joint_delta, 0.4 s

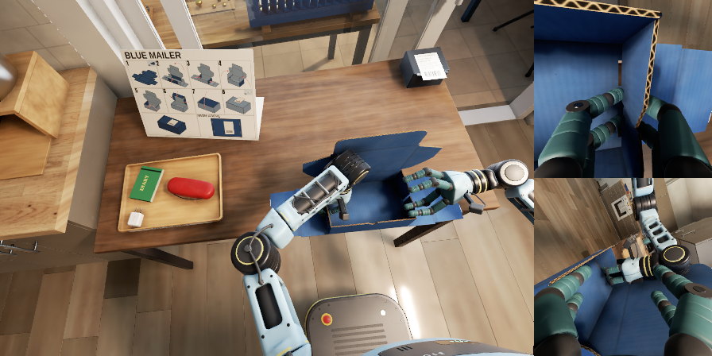R joints 27 51 -31 103 132 -65 -50, 438 -90 142, -5 99 -16, 42 17 89, 74, tips 19 -45 131, 19 45 131, -19 46 131, -19 -62 128. L joints 72 22 -77 84 72 -107 -31, 476 111 19, -12 21 -97, 2 98 21, 0, tips 19 9 131, 19 -5 130, -19 -3 128, -19 10 132. Torso joints 592. Base. Camera 228 236 859, 41 5 -91, -11 -99 -10

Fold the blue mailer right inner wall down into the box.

R292616668626532598297501t500500500i500500500m500500500r500515504 L561433386424531487524500t499486495i500509496m500506498r500488495
